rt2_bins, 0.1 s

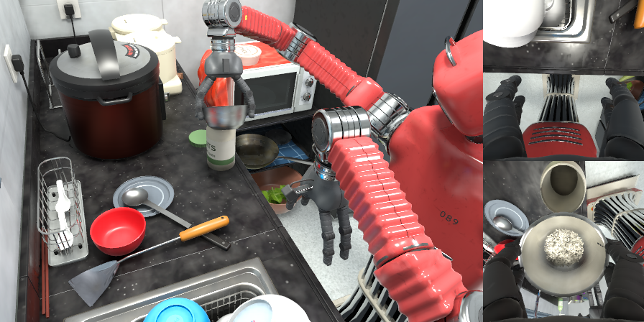R 457 -392 221, 9 35 -93, -98 21 -1, 110, tips 19 -66 147, 18 60 146, -18 65 147, -18 -62 147. L 399 -23 157, 0 0 -100, 0 -100 0, 126, tips 18 74 147, 18 -74 147, -18 -74 147, -18 74 147. Camera 750 371 721, -32 -71 -63, -92 38 5

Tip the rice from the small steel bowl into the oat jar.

0 128 127 128 142 125 128 62 128 128 128 128 128 128 128 128 128 128 128 128 128 128 128 128 128 128 0 128 128 128 128 128 128 128 128 128 128 128 128
